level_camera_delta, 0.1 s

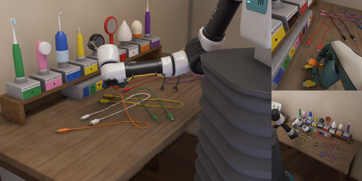R -107 482 1225, -36 89 29, 65 1 76, 6, tips 19 32 107, 18 60 108, 6 46 62, -10 43 55, -22 42 50. Base. Camera 533, 0 38 93, 100 1 0

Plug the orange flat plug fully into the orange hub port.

R501500500500500500494t500508496i502489493m500500500r500500500l500501500 B479471485
